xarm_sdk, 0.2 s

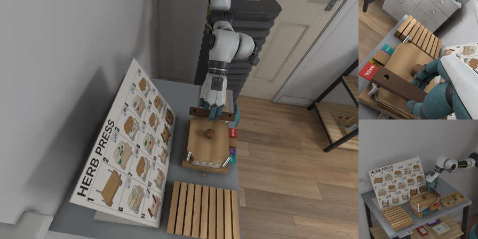R 648 -257 133, 1 1 -100, 98 -20 0, 22, tips 15 27 124, 24 64 126, 7 64 125, -10 43 56, -22 42 51. Base. Camera 1023 -430 608, -59 9 -80, 5 100 8
arm.set_servo_cartesian([647.9, -256.7, 133.2, 179.8, -0.6, 78.5])
arm.set_gripper_position(198)
arm.move_thumb(14.7, 26.5, 124.2)
arm.move_index(23.6, 63.6, 125.5)
arm.move_middle(6.7, 64.2, 124.8)
arm.move_ring(-10.2, 43.4, 55.6)
arm.move_little(-22.1, 41.7, 50.6)
base.move(0.0, 0.0, 0.0)

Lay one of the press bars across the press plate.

arm.set_servo_cartesian([642.0, -255.6, 132.2, 179.8, -0.7, 78.5])
arm.set_gripper_position(65)
arm.move_thumb(17.1, 51.3, 115.6)
arm.move_index(21.6, 51.2, 121.2)
arm.move_middle(5.4, 53.1, 120.0)
arm.move_ring(-10.5, 42.8, 55.9)
arm.move_little(-21.6, 41.8, 50.9)
base.move(-0.1, -0.2, 0.0)
